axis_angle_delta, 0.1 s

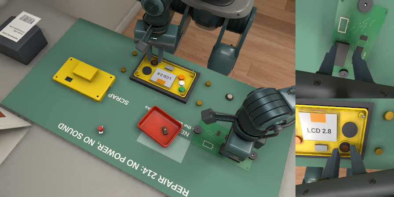R 342 -53 52, 1 0 -100, 27 -96 0, 21. L 500 237 42, 0 0 -100, -100 0 0, 32. Base. Camera 756 134 617, -43 -22 -88, -46 89 0

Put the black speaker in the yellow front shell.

right position: -0.1 -0.1 -1.1
left position: -3.8 -0.9 0.8; gripper: 2.1
base: 0.0 0.0 0.0
